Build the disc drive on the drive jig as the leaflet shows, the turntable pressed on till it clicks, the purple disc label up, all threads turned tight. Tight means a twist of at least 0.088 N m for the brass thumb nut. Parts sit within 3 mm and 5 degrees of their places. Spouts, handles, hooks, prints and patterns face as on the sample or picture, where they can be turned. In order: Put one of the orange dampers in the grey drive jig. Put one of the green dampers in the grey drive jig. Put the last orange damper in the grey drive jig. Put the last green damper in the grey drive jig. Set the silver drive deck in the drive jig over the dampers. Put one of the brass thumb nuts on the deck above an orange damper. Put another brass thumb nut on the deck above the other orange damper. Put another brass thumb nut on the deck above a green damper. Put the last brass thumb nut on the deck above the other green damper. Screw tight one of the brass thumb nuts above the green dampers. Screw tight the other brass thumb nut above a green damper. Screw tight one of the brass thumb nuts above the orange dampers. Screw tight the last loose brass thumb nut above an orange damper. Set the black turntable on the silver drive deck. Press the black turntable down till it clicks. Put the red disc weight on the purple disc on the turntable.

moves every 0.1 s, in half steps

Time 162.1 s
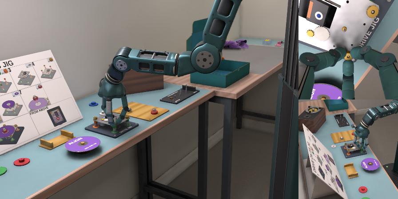C519 R461626551500600500569500427011t500487653i511506653m487508653e538565522

R500502500501604498500t500518489i479488485m524486484
R498502499501610498500t500528481i467481471m535480470
R498502499500610500500t500529480i467481469m535479468
R500504500500608500500t500523483m533481470
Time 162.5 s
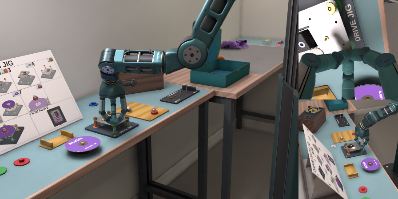C519 R461626551499600500500500400000t500494649i508505650m491505651e527561522

R497504501498608499500i468481469m533481469
R497504501498608499500t500524482i467481468m534480468
R497504501498608499500
R497504501500608500500
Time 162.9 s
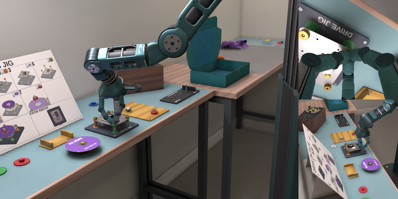C519 R461626551499600500439500421000t500494649i508505650m491505651e513552525

R497504501498610499500
R497504503498608499500
R497504503498610499500
R498504504500610500500
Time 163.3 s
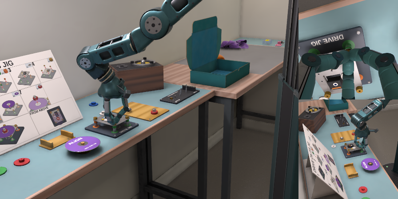C519 R461626551500600501400500494000t500494649i508505650m491505651e501540532

R498504504499610502500e468442549
R498504504499610502500e499480543
R498504504497610501500
R498504504497604501500
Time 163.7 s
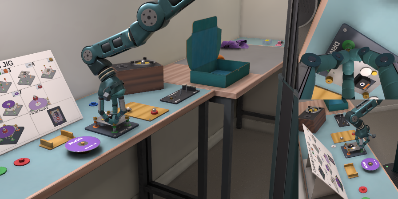C519 R461626551501600500423500564000t500494649i508505650m491505651e499535540

R500504504499568502500
R500504504499530502500
hold
hold
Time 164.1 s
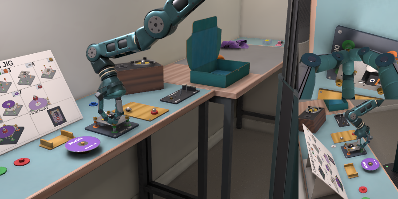C519 R461626551501600500438500578000t500494649i508505650m491505651e505540541

R500502504
R500498504499500502500t500516489i475485479m526485479
R500496504500486500500t500500498i493496494m508495494
R500496504500468500500t500489503i507504501m494504501
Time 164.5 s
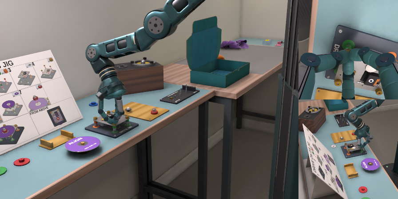C519 R461626551501600500433500574001t500493649i508505650m492505650e505541541

R498496504499434502500t500487504i509505502m491505502
R500496500499402502500i510506503
R499498497500386500500i505503502m495503502
R499500497500384500500t500499500
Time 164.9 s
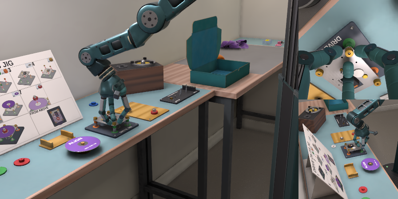C519 R461625551500600500403500526022t500481653i517510653m484509652e499536537

R496500498500384500500i499500500
R501500498500382500500
R503500499502382501500
R504500500502384501500
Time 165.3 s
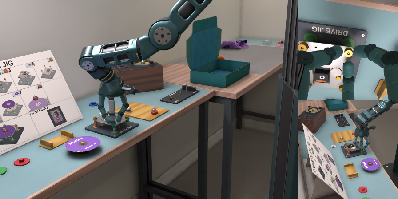C519 R461625551499600500421499438021t500481653i517510653m483510653e507547528

R503500499502384501500
R501500498501382498500
R501502498501384498500
R500500500502384501500
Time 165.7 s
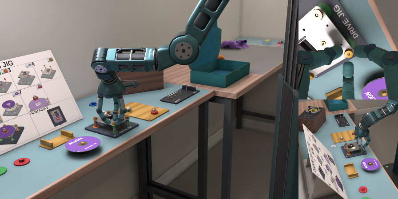C519 R461625551501600499481500402021t500481653i517510653m483510653e521557523

R502500501499384502500
R502498501500390500500
R502492501502430501500
R500486500501472503500
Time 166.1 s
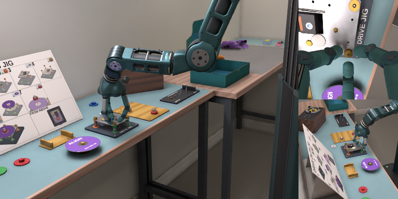C519 R461624551500600500551500414021t500481653i517510653m483510653e534563522

R500482500
R500482500
R500488500
hold
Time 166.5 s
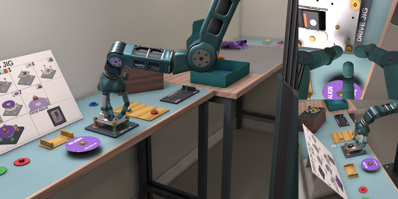C519 R461621551500600500551500414021t500481653i517510653m483510653e535563522

hold
hold
R502500505501496498500
R504500511501490498500
